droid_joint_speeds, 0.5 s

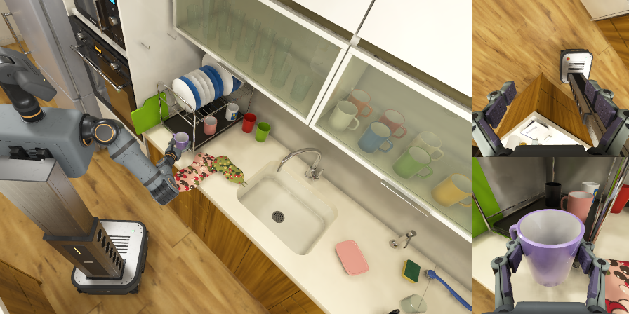R joints -47 44 107 -84 -36 -48, 399 -445 995, 93 -30 -21, -31 -95 0, 74. L joints -3 132 120 127 -67 23, 402 337 1271, 0 0 -100, 0 -100 0, 106. Torso joints 887. Camera -605 -552 2213, 60 -13 -79, -2 -99 15

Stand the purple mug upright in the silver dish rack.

[0.40, -0.43, -0.01, 0.47, -0.07, -0.80, 0.45, 0.00, 0.00, 0.00, 0.00, 0.00, 0.00, 0.00, 0.000]
